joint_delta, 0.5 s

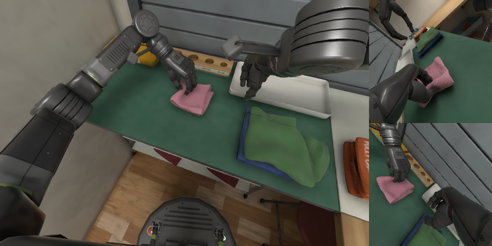R joints 125 44 -101 130 -108 80 -94, 442 -125 952, 0 0 -100, 100 3 0, 28, tips 14 26 125, 21 68 125, 4 68 125, -12 69 122, -28 71 109. L joints 75 20 -54 67 100 -91 -70, 536 49 832, -4 -11 -99, 37 92 -12, 4, tips 17 -39 123, 20 -59 125, 4 -57 125, -13 -52 121, -28 -53 110. Torso joints 191. Base. Head 5 50. Camera 143 6 1258, 51 6 -86, 8 -100 -1

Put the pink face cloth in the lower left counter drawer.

R500500500500500500500499t501500500i500500500m500500500l500500500 L552491493552477483609496t504461477i500525489m501514494r500501500l500500500 E500500
